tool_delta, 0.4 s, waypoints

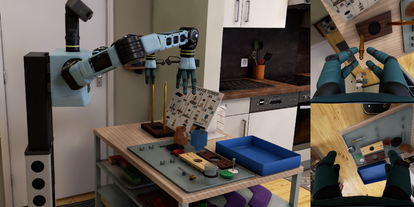R 135 296 1528, 0 100 0, -17 0 98, 112, tips 19 -66 131, 19 66 131, -19 66 131, -19 -66 131. L -22 390 2215, 0 100 0, 9 0 -100, 19, tips 19 17 131, 19 -18 131, -19 -17 131, -19 17 131. Base. Camera 1509, 1 23 97, 100 -3 0

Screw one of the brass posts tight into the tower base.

R500500500500500500500 L510516500500500373499t500500500i500500500m500500500r500500500
